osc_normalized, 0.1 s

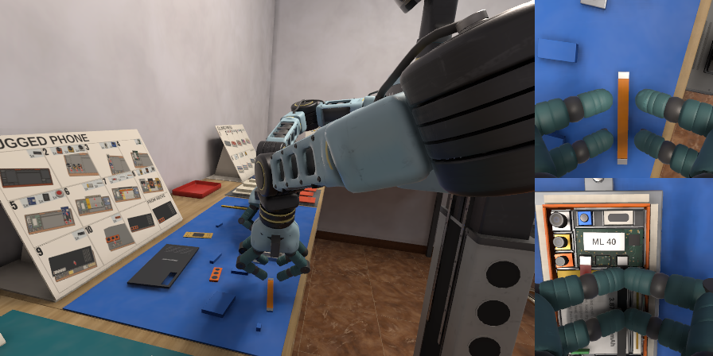R 388 19 16, 1 28 -96, 100 -2 0, 0, tips 19 -5 109, 19 6 109, -19 6 109, -19 -6 107. L 322 203 30, 6 -30 -95, -98 -20 0, 15, tips 19 15 109, 19 -15 109, -19 -16 109, -19 16 109. Base. Camera 238 708 326, 20 -96 -21, -97 -21 6

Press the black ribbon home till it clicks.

[0.001, -0.002, -0.003, 0.000, 0.000, 0.000, 1.00, 0.000, 0.010, -0.010, 0.000, -0.013, -0.017, 0.000, -0.012, -0.018, 0.000, 0.012, -0.015, 0.000, 0.000, 0.000, 0.000, 0.000, 0.000, 0.73, 0.000, 0.000, 0.000, 0.000, 0.000, 0.000, 0.000, 0.000, 0.000, 0.000, 0.000, 0.000, 0.000, 0.000, 0.000]
